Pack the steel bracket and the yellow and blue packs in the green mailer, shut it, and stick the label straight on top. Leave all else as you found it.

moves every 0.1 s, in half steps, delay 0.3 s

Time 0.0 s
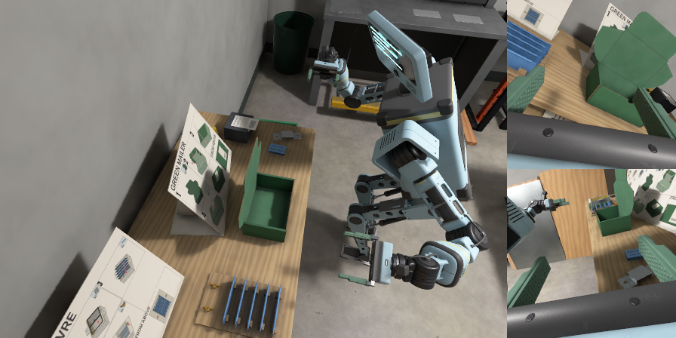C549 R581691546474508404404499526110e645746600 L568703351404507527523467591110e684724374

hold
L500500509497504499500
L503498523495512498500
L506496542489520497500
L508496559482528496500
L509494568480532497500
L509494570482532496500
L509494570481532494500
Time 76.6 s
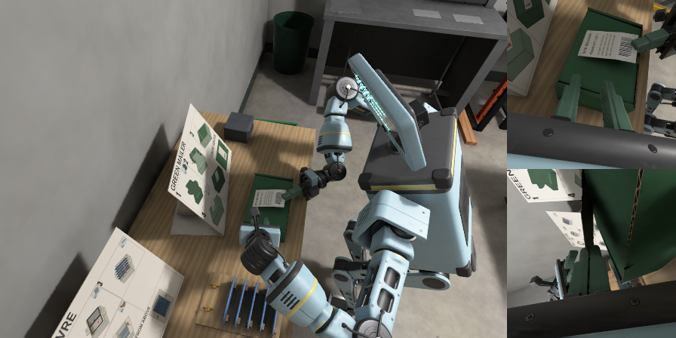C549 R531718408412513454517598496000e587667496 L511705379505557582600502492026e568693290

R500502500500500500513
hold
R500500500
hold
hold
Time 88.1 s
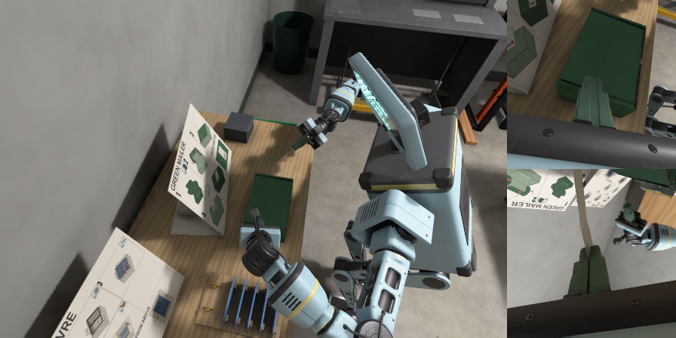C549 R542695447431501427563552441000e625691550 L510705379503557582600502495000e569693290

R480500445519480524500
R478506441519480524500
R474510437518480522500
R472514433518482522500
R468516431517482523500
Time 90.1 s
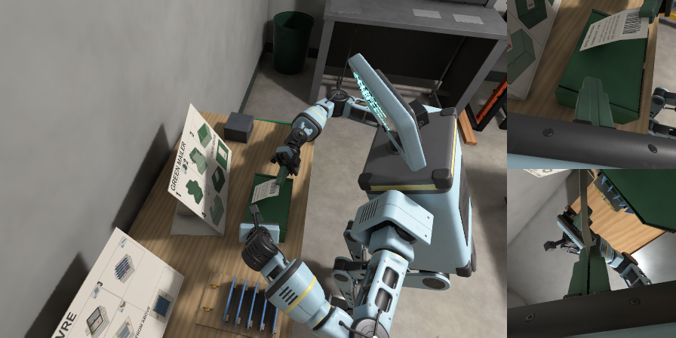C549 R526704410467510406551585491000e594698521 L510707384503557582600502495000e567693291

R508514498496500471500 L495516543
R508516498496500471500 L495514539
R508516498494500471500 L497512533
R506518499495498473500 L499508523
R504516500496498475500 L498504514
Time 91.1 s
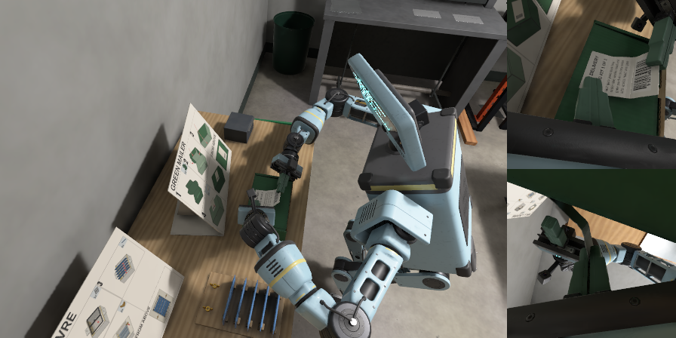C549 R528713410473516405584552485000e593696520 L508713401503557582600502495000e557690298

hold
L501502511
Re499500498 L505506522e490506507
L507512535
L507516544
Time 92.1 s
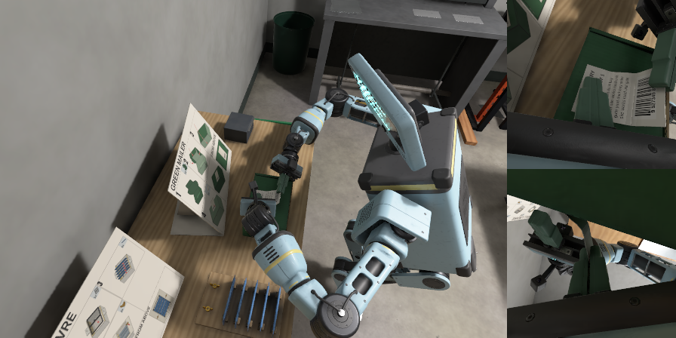C549 R529713410474516405585550485000e593696520 L510717412504557582600502494000e552690302

L500516504
L501510502
L503508501498500501500
hold
hold
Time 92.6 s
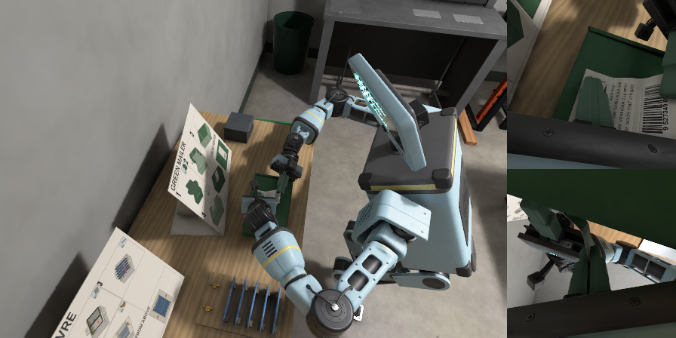C549 R529713410473516405585550485000e593696520 L511721416503556583600502495000e549690304

L499508498
hold
R500500500499500498513
hold
hold
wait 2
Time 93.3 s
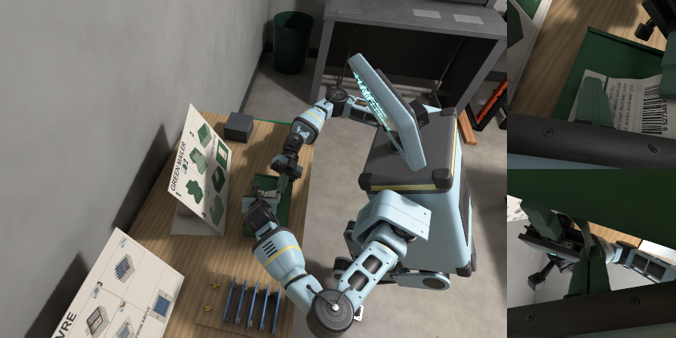C549 R529713410474516405585550485004e593696520 L511721416503556583600503495000e549690304

hold
R502498499
R508496498
R514492497
R516490496
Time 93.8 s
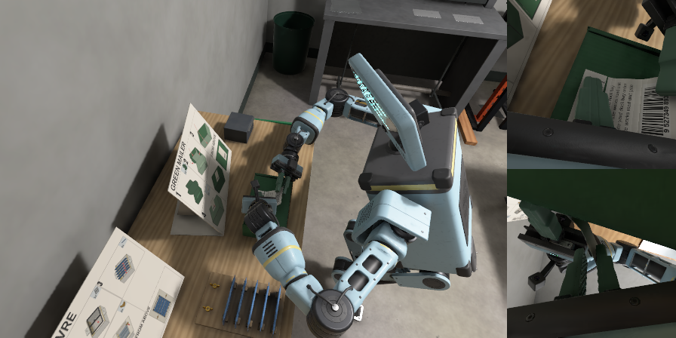C549 R529713410474516405585550485013e593696520 L511721416503556583600503495000e549690304

R516488496
R517488498
R515490499
R510494497
R505498497
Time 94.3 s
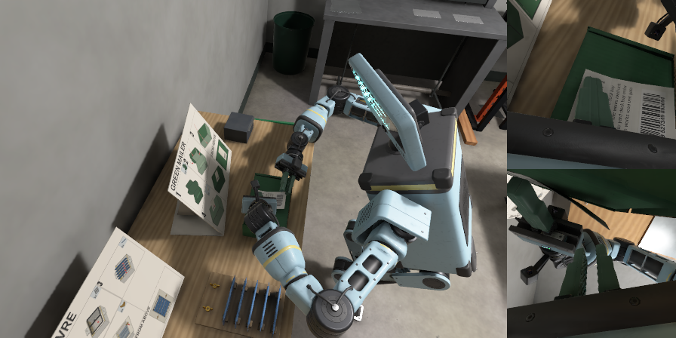C549 R533710409474516405585550485013e594694522 L511721416503556583600503495000e549690304

hold
hold
R504496520 L500500500
R513492543501500502500 L502492499
R522486568503500505500 L510484497
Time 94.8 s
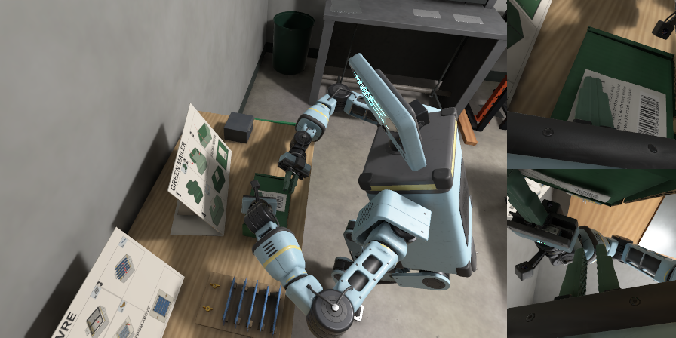C549 R535709408474516405585550485013e594692523 L511721416503556582600503495000e549690304

R529482582503498510500 L521482493
R530480583505496518500 L530490489
R530480579506494524500 L536502486
R528480575509494529500 L532512488
R528482571510494531500 L523516492
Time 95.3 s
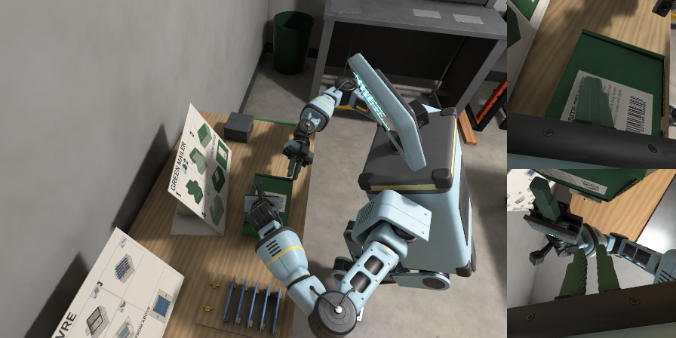C549 R540706424473516405583555486013e603690533 L514718415503557582600503495000e551689303

R522484559507496526500 L512516496
R515490542505496518500 L504512498
R508496520503496510500 L500502500
L502492499
L508484498
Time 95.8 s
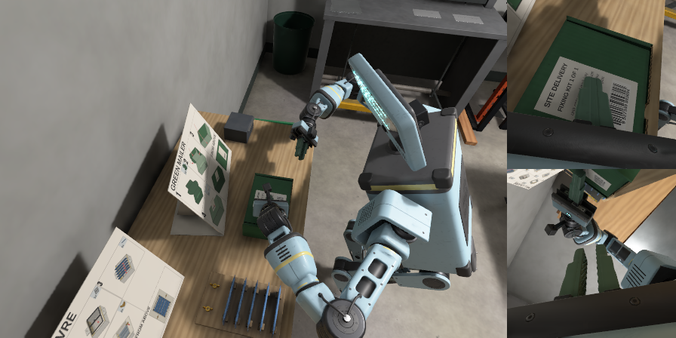C549 R547701443473516405567574494013e618692546 L520721412503557582600503495000e555691299

L517482498
L529490496
L535500493
R500500500 L532510492
L525516496
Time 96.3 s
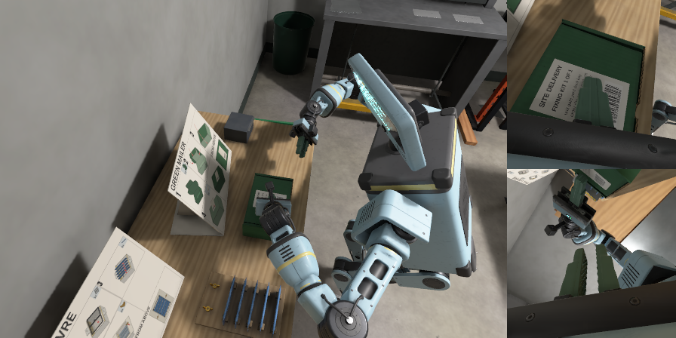C549 R548701444474516405565576495013e620692547 L523718412503557582600503495000e556690298

L512518498
L504516500
L500510500
hold
hold
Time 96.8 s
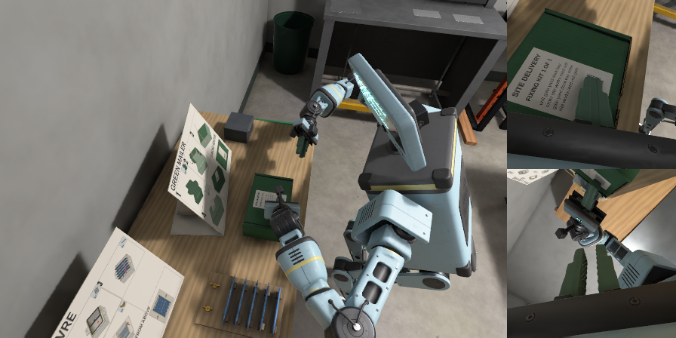C549 R548701444474516405565576495013e620692547 L529722411503557582600503495000e560692295

L498500496
L499490494
L498476492
L498468488
L499470489
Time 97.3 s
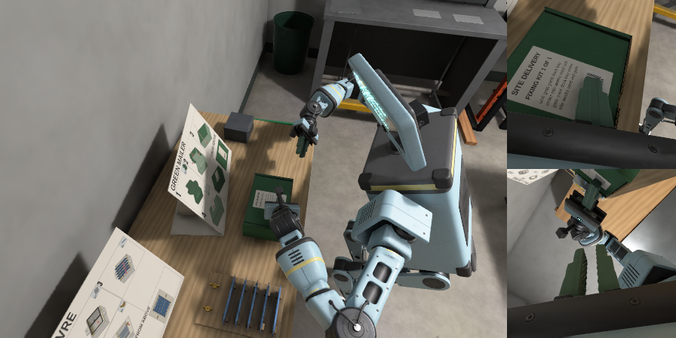C549 R548701444474516405565576495013e620692547 L529721410503557582600503495000e561692295

L499478494
L498490496
hold
hold
hold
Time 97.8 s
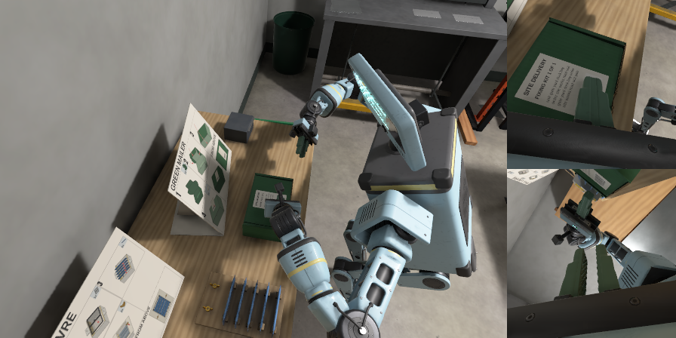C549 R548701444474516405565576495013e620692547 L529715408503557582600503495000e562692294

R500500500500500500540 L501494481502500499540
R500500500500500500540 L504486460502500499540
R500500500500500500540 L505476436500500500540
R500500500500500500531 L506470422500500500540
L507468415500500500531e561520470
L506468413e560518473
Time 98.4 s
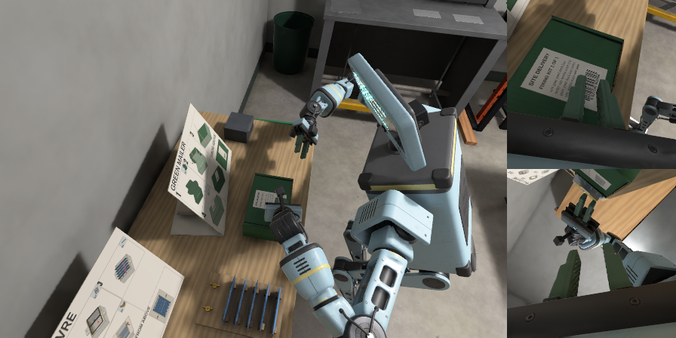C549 R548701444474516405565576495036e620692547 L529713402503557582600502495022e565693292

L506468413
L505470416
L507474431
L506482452
R500500500 L500490475
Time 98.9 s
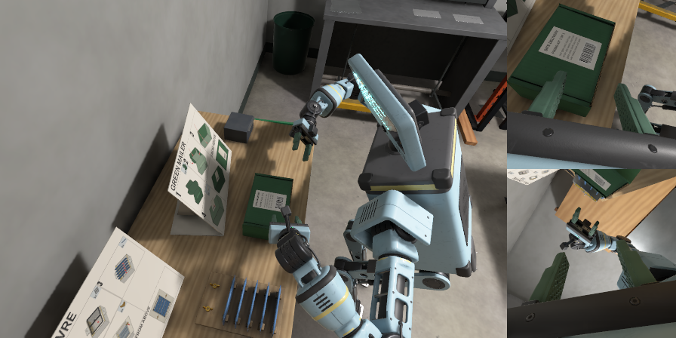C549 R548701444474516405565576495060e620692547 L531703376502557582600503495060e584700284

L499498494
hold
hold
hold
hold
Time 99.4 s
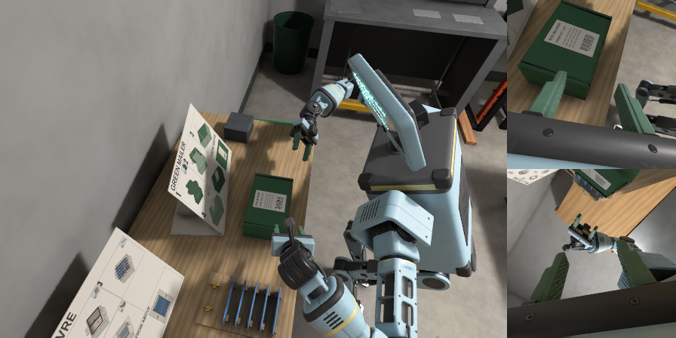C549 R548701444474516405565576495060e620692548 L532700370503557582600503495060e587702283

hold
hold
hold
hold
hold
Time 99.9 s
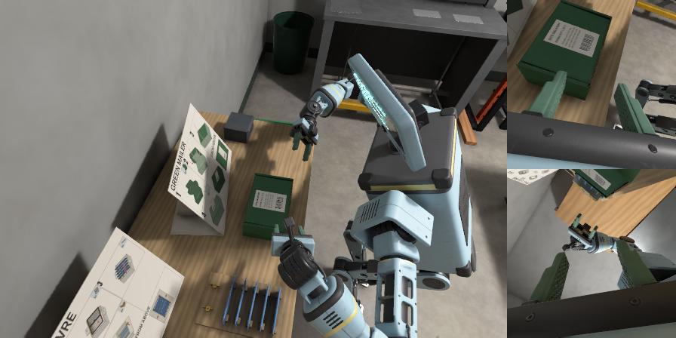C549 R548701444474516405565576495060e620692547 L532700370503557582600503495060e587702283

hold
hold
hold
hold
hold
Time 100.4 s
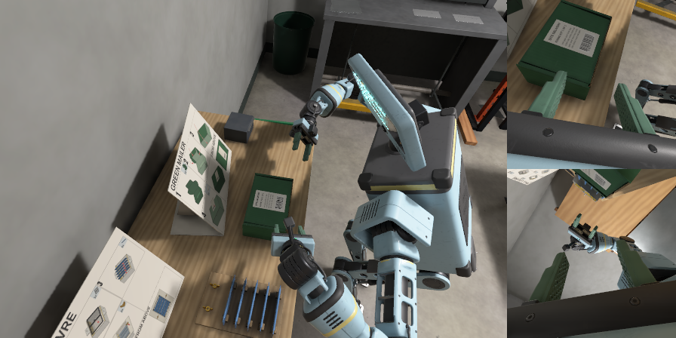C549 R548701444474516405565576495060e620692547 L532700370503557582600503495060e587702283

done
